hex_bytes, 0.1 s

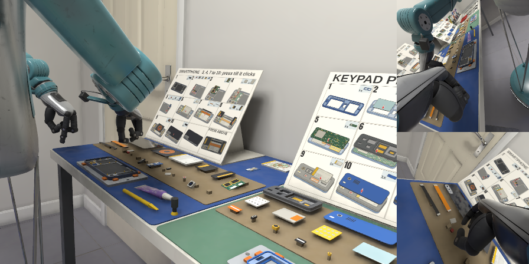R -198 221 924, 0 100 2, 44 -2 90, 3, tips 17 34 107, 18 60 108, 6 43 74. L -390 208 899, 0 100 0, -96 0 27, 0, tips 21 -44 80, 17 -48 124, 6 -44 75. Base. Camera 252, 1 19 98, 100 -4 0

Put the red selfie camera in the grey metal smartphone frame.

81C80086680B7F78B9F74800800800800800800800800800800800800800800800FFF800800800800800800800800800800800800
